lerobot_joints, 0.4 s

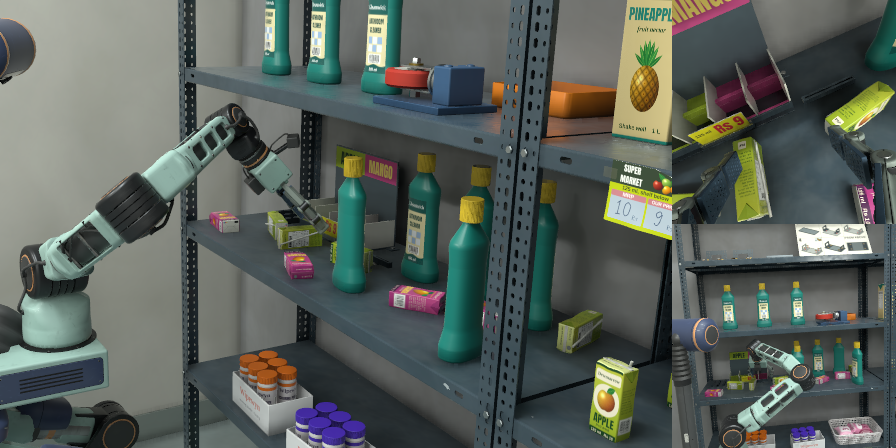R joints 84 62 121 115 -82 74 53, 541 -116 81, 67 -7 -74, -15 -99 -4, 104. Torso joints 42. Base. Camera -351 -1632 532, 52 82 -25, 85 -53 3
{"j1.pos": 84.4, "j2.pos": 61.9, "j3.pos": 121.1, "j4.pos": 114.7, "j5.pos": -82.4, "j6.pos": 74.4, "j7.pos": 52.9, "grip.pos": 76, "t1.pos": 42.3, "forward.pos": 0.0, "left.pos": 0.0, "turn_left.pos": 0.0}

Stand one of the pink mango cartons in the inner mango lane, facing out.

{"j1.pos": 92.3, "j2.pos": 61.9, "j3.pos": 123.8, "j4.pos": 112.4, "j5.pos": -75.2, "j6.pos": 83.9, "j7.pos": 50.3, "grip.pos": 84, "t1.pos": 41.3, "forward.pos": 0.0, "left.pos": 0.0, "turn_left.pos": 0.0}
